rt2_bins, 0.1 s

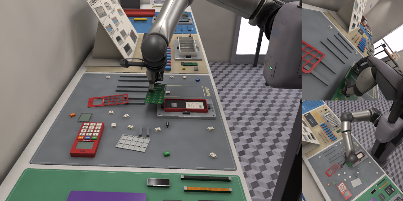R 461 -58 44, 4 -3 -100, -10 -99 2, 20, tips 13 16 91, 14 62 91, 5 37 55, -8 35 49. Base. Camera 417 764 473, 5 -86 -50, -100 -6 -1

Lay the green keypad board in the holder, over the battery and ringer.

0 127 131 127 127 127 153 237 128 128 128 128 128 128 128 128 128 128 128 128 128 128 128
